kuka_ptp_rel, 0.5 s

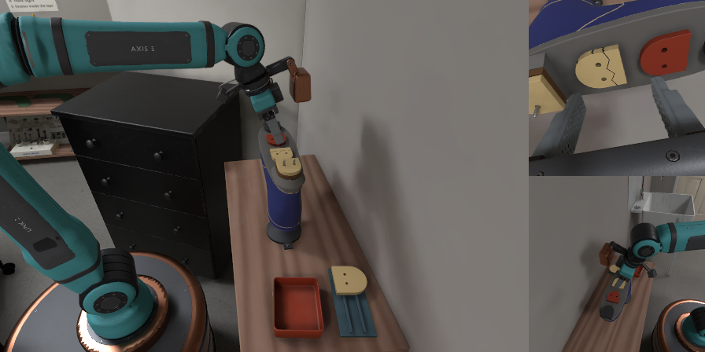R joints -15 -18 114 -7 64 19, 539 104 277, 36 -2 -93, 3 100 -1, 65. Camera 389 -580 672, 14 78 -61, 99 -17 0

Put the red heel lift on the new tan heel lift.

PTP_REL {A1 -4.17, A2 1.63, A3 0.50, A4 -1.60, A5 -1.18, A6 5.14}
